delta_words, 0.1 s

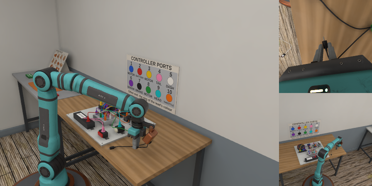R -2 658 1003, -5 100 2, 53 1 85, 17. Base. Camera 725, 1 33 94, 100 -3 0

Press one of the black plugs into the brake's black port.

R right 10 up 8 near 1 tipnear 10 cw 22 tipright 11 close 17 B500500500
